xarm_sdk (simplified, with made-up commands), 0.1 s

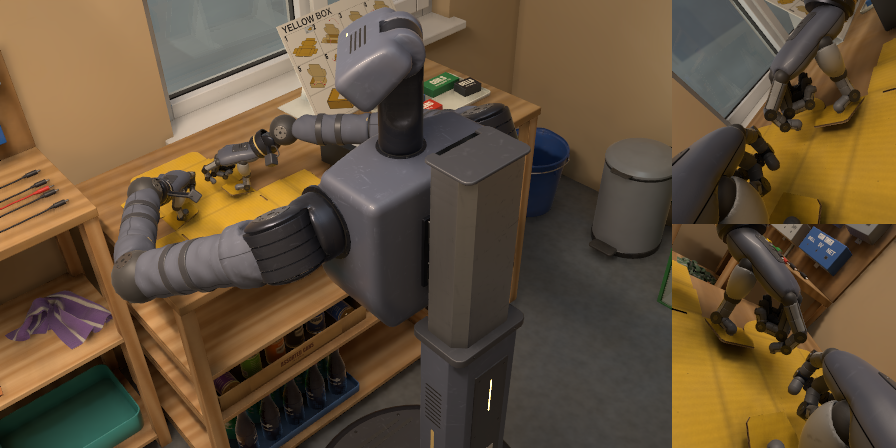R 697 6 24, 22 27 -94, 59 73 35, 30, tips 16 15 107, 16 76 107, 6 44 75, -10 40 66, -22 39 60. L 696 103 26, 23 -26 -94, -61 71 -35, 31, tips 16 -14 107, 16 -77 108, 6 -44 74, -10 -40 66, -22 -39 60. Base. Camera -693 670 1064, 64 -46 -62, -62 -78 -6
right.set_servo_cartesian([696.7, 5.7, 23.8, 159.4, 0.1, 141.2])
right.set_gripper_position(265)
right.move_thumb(16.3, 14.9, 107.2)
right.move_index(16.4, 76.0, 107.3)
right.move_middle(6.1, 43.6, 74.5)
right.move_ring(-9.7, 40.4, 66.3)
right.move_little(-21.5, 39.4, 60.0)
left.set_servo_cartesian([695.8, 103.1, 25.6, -159.6, 0.1, -139.0])
left.set_gripper_position(273)
left.move_thumb(15.9, -14.4, 107.3)
left.move_index(16.0, -76.9, 107.8)
left.move_middle(6.2, -43.7, 74.1)
left.move_ring(-9.7, -40.4, 66.1)
left.move_little(-21.6, -38.9, 59.5)
base.move(0.0, 0.0, 0.0)

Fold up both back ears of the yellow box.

right.set_servo_cartesian([697.2, 9.1, 7.8, 158.4, -0.1, 140.9])
right.set_gripper_position(253)
right.move_thumb(16.3, 15.9, 106.2)
right.move_index(16.5, 76.1, 107.2)
right.move_middle(6.1, 43.5, 75.2)
right.move_ring(-9.8, 40.5, 66.6)
right.move_little(-20.5, 39.3, 59.5)
left.set_servo_cartesian([697.2, 100.3, 8.6, -158.0, 0.2, -139.0])
left.set_gripper_position(255)
left.move_thumb(15.9, -16.4, 106.3)
left.move_index(15.8, -76.1, 108.2)
left.move_middle(6.2, -43.7, 74.0)
left.move_ring(-9.7, -39.9, 65.4)
left.move_little(-21.4, -38.9, 59.6)
